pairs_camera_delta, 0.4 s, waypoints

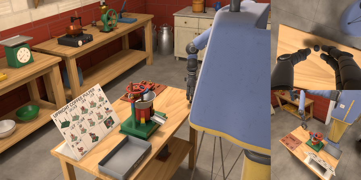R 404 46 2021, 7 88 48, -31 47 -82, 30, tips 0 -27 176, 15 26 178, -15 25 178. Base. Camera 1057, -6 -88 -47

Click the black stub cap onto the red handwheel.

position x=+1 y=+22 z=+12 rotation rx=-0.4 ry=-0.1 rz=+0.2 grip=-24 thumb thumb_x=+0 thumb_y=+12 thumb_z=+0 index index_x=+0 index_y=-13 index_z=+0 middle middle_x=+0 middle_y=-12 middle_z=+0 | base forward=+0 left=+0 turn_left=+0.0
